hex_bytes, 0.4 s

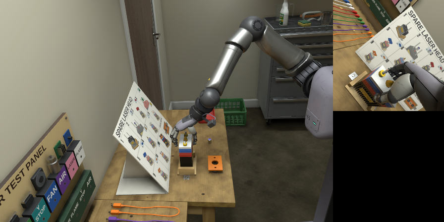R 12 615 830, 0 100 0, -100 0 4, 56, tips 13 5 105, 18 73 106, 3 74 105, -11 74 102. Base. Camera 734, -5 49 87, 100 10 0

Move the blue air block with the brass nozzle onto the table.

80380180B8008008007F27FE88480080177E800800771800801782800800800800
